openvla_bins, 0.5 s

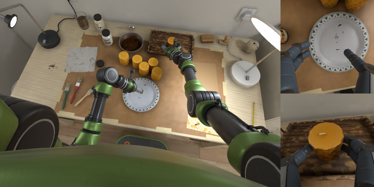R 206 -323 1016, 13 -62 77, 99 14 -5, 56, tips 0 -37 145, 12 36 147, -12 36 147. L -44 -30 853, 14 8 99, 91 38 -16, 78, tips 0 48 145, 12 -47 147, -12 -47 147. Camera 872, 0 -37 -93

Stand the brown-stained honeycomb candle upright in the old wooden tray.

129 131 136 128 128 128 84 128 128 128 128 128 128 128 128 128 128 128 128 128 128 128 159 128 128 128 128 128 128 128 128 128
